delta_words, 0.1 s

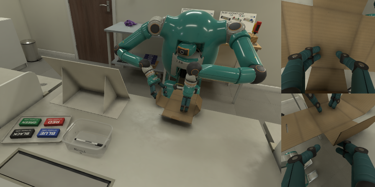R 159 596 869, 50 65 -58, -76 0 -65, 40, tips 0 -29 146, 12 28 147, -12 28 146. L 268 576 744, -1 100 3, 31 -2 95, 40, tips 0 29 146, 12 -28 147, -12 -27 147. Base. Camera 1345, 2 56 83, 100 -4 0

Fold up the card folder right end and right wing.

R right 8 up 26 near 12 tipaway 3 ccw 6 tipleft 3 open 1t500500500i500500500m500500500 L down 3 tipaway 1 open 2t500500500i500499500m500496501 B500500500
